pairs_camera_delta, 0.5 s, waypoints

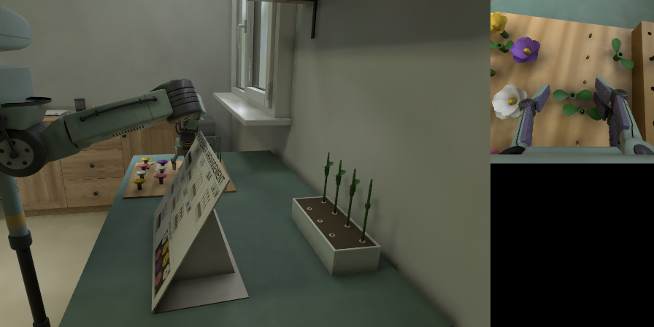R -256 9 1339, -20 64 74, 94 -9 33, 76. Base. Camera 465, 2 -95 -31

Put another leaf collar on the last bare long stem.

position x=+0 y=+0 z=+0 grip=-14 | base forward=+0 left=+0 turn_left=+0.0
